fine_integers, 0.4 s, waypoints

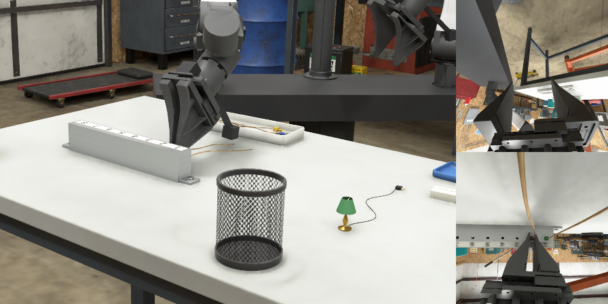R 694 -418 28, 61 -55 -56, 70 71 7, 8. L 270 68 109, 4 -62 -78, 97 21 -13, 75. Camera 1857 -494 389, -95 13 -30, 13 99 3
69400,-41833,2786,8711,20142,-3676,767,26954,6765,10946,15943,20721,-6940,7500

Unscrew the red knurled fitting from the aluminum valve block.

69406,-41820,2781,8720,20139,-3671,2267,26934,6770,10952,15944,20727,-6931,7500
